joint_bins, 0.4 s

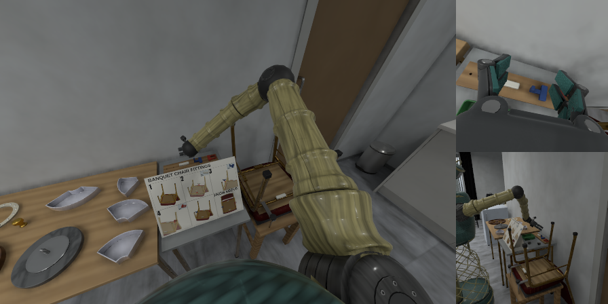R joints 112 24 37 99 36 45 117, 924 -144 885, 77 -5 -64, -7 -100 0, 84. Torso joints 658. Camera 127 -38 1515, 68 -34 -65, -44 -90 0

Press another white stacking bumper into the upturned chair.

107 109 136 107 125 141 138 191 128
